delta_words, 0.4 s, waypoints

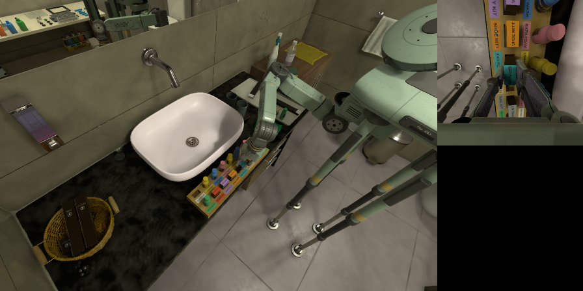R 171 783 515, -19 98 2, -74 -15 66, 20. Base. Camera 864, 6 78 62, 100 -7 0

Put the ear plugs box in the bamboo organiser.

R left 8 down 12 tipnear 1 tipright 9 close 4 B500500500
